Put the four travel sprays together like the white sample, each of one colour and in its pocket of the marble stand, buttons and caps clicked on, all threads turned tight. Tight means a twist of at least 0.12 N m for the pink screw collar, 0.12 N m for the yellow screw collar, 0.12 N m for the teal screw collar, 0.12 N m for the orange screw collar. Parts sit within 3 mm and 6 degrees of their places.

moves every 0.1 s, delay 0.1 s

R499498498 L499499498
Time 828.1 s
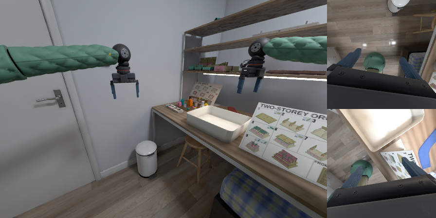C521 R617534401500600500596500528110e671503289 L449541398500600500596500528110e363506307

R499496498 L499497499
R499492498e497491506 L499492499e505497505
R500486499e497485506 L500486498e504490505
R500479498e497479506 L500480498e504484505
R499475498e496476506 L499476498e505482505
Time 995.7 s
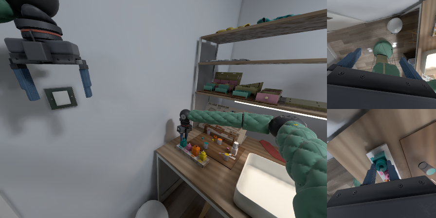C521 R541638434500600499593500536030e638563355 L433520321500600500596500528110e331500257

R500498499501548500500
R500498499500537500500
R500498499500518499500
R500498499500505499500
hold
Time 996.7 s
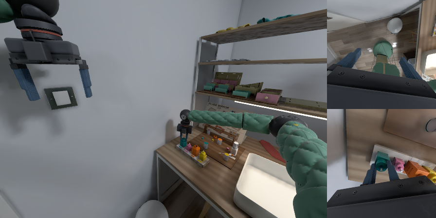C521 R541638434499600500592501461030e639563355 L433520321500600500596500528110e331500257

R500500499500525499500
R501500499500521500500e495501505
R501500499500513500500
hold
hold
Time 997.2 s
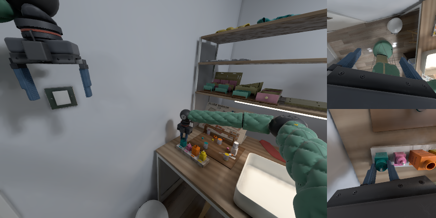C521 R541638434499600500574501433030e639563355 L433520321500600500596500528110e331500257

R500500499500509499500
R500500499500516499500
R501500499500513499500
hold
hold
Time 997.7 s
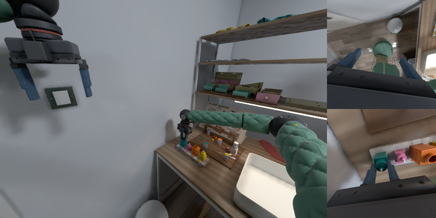C521 R541638434499600500563500423030e638563355 L433520321500600500596500528110e331500257

R501500499500509499500
R501500499500516499500
R501500499500513500500
Re495500505
hold
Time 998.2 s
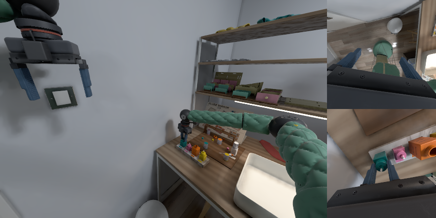C521 R541638434499600500551500414030e639563355 L433520321500600500596500528110e331500257

hold
R501500499500509499500
R501500499500516499500
R500500498500513500500
R500500498500506500500
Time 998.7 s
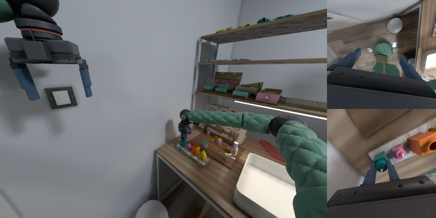C521 R541638434500600500540500408030e638563355 L433520321500600500596500528110e331500257

hold
hold
R500500498500509500500
R500500498500516500500
R500500498500513500500
